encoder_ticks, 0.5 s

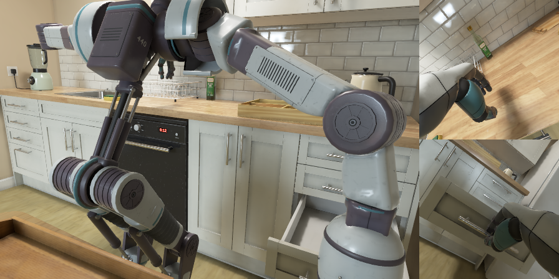R joints -18 63 -45 71 72 81 -1, 105 -637 505, 64 -1 -77, 77 -1 64, 0, tips 22 51 152, 30 71 154, 6 72 154. L joints 137 80 -98 129 70 -72 52, 621 351 1083, 0 0 -100, -100 0 0, 45, tips 21 -25 153, 30 -91 155, 6 -90 154. Torso joints 422. Base. Camera -654 -606 1128, 86 45 -25, 47 -88 3
1839,2768,1541,2860,2867,2971,2039,0,22,51,152,30,71,154,6,72,154,3607,2962,929,3510,2847,1234,2638,45,21,-25,153,30,-91,155,6,-90,154,422,0,0,2048

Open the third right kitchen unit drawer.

1828,2764,1541,2854,2865,2984,2041,0,26,74,143,29,53,147,7,64,150,3607,2962,929,3510,2847,1235,2638,45,21,-25,153,30,-91,155,6,-91,154,422,0,0,2048
